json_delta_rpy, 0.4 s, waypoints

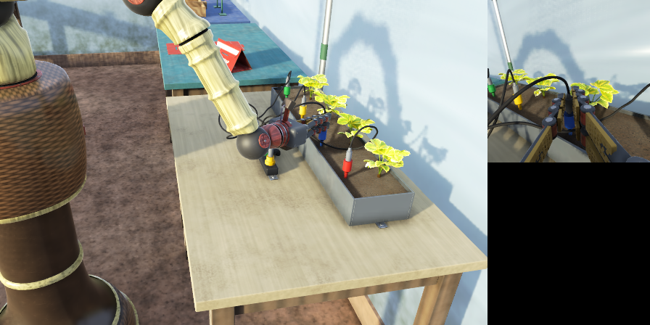R 761 -428 156, 97 20 -9, 20 -98 -1, 12. Base. Camera -43 -1260 670, 47 72 -50, 84 -54 2

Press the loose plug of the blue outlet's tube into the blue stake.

{"arm": {"position": {"x": -2.5, "y": 3.0, "z": -19.9}, "rotation": {"roll": 0.0, "pitch": 2.1, "yaw": 0.0}, "grip": 0.00}}
